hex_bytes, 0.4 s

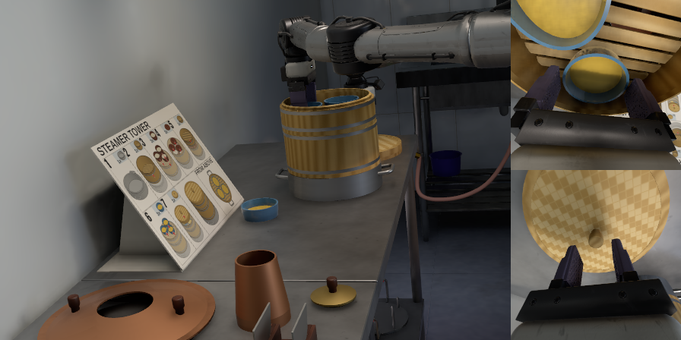R 243 468 2030, 0 100 0, 78 0 -63, 44. L 80 332 1752, 0 100 0, -28 0 -96, 94. Base. Camera 557, -3 27 96, 99 13 0

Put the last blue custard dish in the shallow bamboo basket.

800800800800800800883731A135718047FE8FE000800800800
